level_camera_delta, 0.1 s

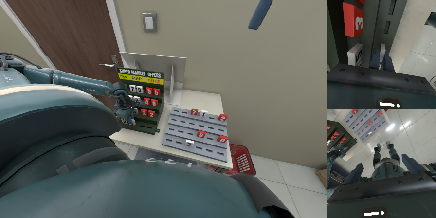R 158 18 126, 0 100 0, 80 0 -60, 110. L -183 499 374, 1 100 1, -24 1 -97, 11. Base. Head 37 47. Camera 557, 0 73 68, 100 0 0

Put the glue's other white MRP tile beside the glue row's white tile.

R500500500 L500500500500500500513 B500500500 E499499
